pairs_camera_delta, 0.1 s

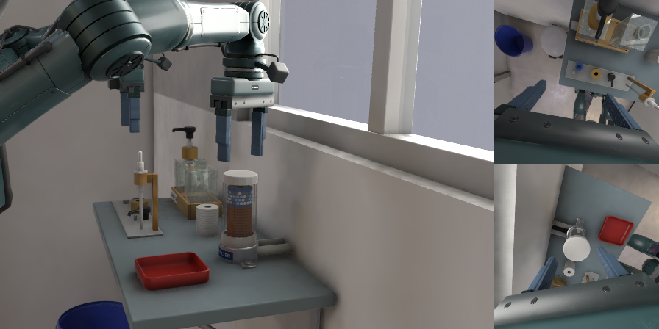R -10 -22 918, -3 98 19, -62 12 -77, 76. L -259 -91 1226, -2 98 19, 35 18 -92, 110. Base. Camera 338, 2 -98 -19

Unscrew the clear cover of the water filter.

R: position x=+0 y=+2 z=+0 rotation rx=+0.0 ry=+1.1 rz=+0.2 | L: position x=+0 y=+0 z=+0 | base forward=+0 left=+0 turn_left=+0.0
